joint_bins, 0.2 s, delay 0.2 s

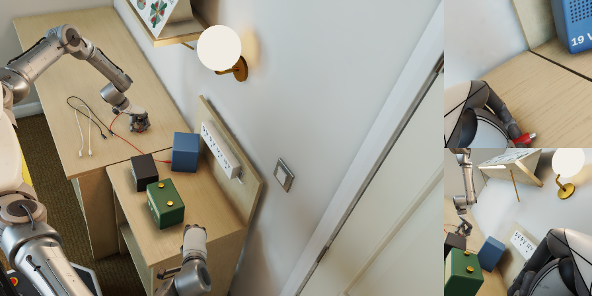R joints 78 97 -117 122 32 27 41, 514 -301 1014, 19 46 -87, 48 73 49, 0, tips 23 48 87, 19 51 134, 6 47 80, -11 43 72. L joints 77 63 -129 73 -141 -11 -92, 620 431 761, -3 -20 -98, -99 17 0, 0, tips 18 -40 121, 19 -61 122, 7 -47 72, -11 -44 64. Torso joints 750. Base. Camera 167 -875 2153, 40 56 -73, 88 -46 13

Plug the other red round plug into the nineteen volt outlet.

128 128 128 128 128 128 128 0 128 128 128 128 128 128 128 128 128 128 128 128 144 132 117 139 128 130 133 1 127 130 129 127 127 129 128 127 127 128 128 128 128 128 128 128
